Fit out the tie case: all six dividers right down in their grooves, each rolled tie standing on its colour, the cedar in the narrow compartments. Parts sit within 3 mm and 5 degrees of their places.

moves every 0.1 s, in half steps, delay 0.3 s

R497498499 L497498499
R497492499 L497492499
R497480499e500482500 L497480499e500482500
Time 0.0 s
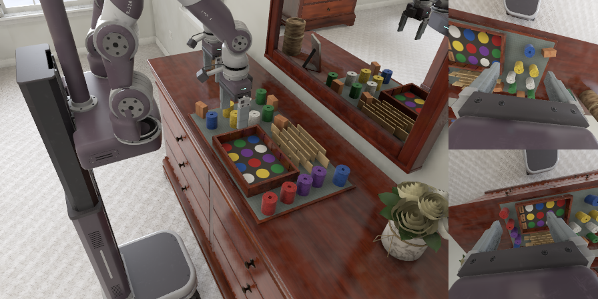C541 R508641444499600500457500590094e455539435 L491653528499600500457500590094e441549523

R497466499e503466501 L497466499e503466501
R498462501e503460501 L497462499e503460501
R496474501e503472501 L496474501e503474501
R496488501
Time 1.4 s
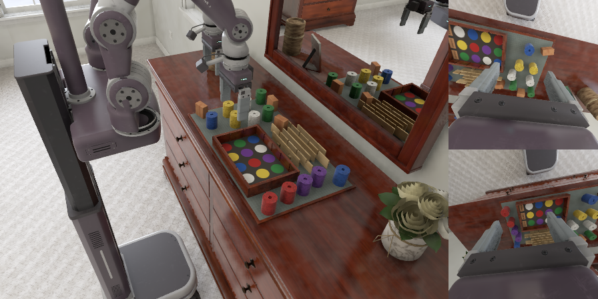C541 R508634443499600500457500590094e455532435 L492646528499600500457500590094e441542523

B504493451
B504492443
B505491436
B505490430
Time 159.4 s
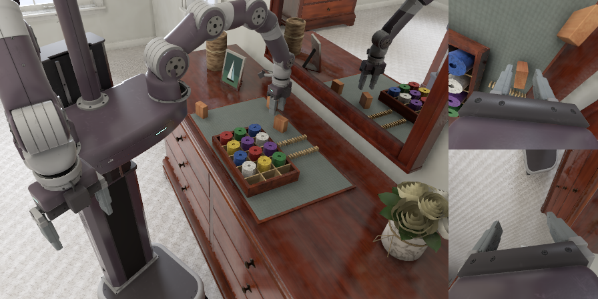C541 R435634344499600501565500576094e405533389 L558701538500600499575501567044e521590513

hold
hold
L497496499502500499479
L497498499
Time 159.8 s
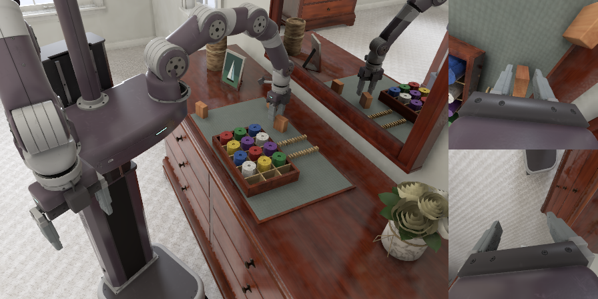C541 R435634344499600501565500576094e405533389 L558708538499600499575501566044e522596514

L497498499500500500500
hold
L499498498500500500493
L499498498500500500504
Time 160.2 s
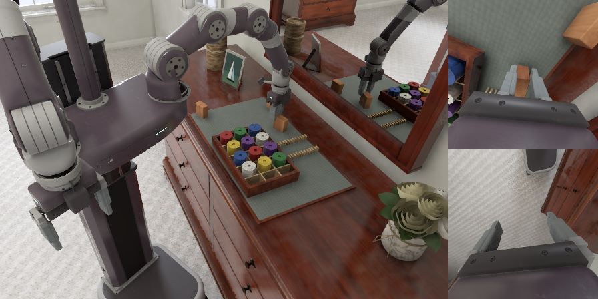C541 R435634344499600501565500576094e405533389 L558708538500600500575500566028e522596514

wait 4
L497482499
L497460499
L497426499
L497402492500498500500
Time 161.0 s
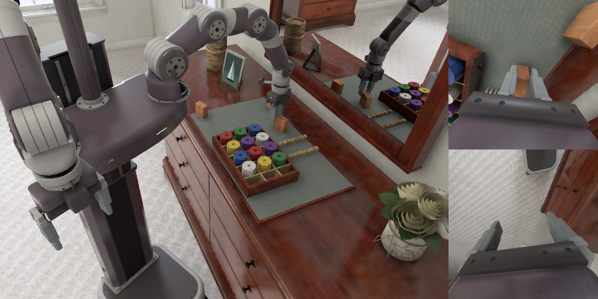C541 R435634344499600501565500576094e405533389 L558708538500600500575501566028e522596514

L489406459500484500500
L478430423498468501500
L472462393498456501500
L472486378498452501500
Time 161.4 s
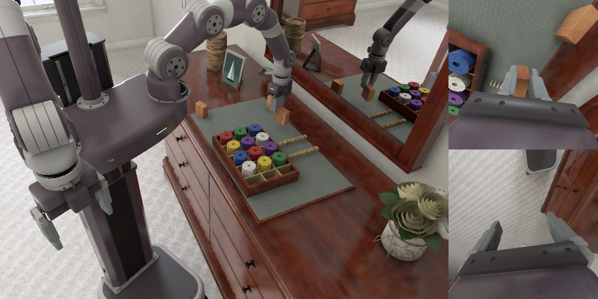C541 R435634344499600501565500576094e405533389 L558695537500600500575500566028e520585512

L469498371498448501500
L466500370498446501500
L466498370500446500500
L466498370500448500500
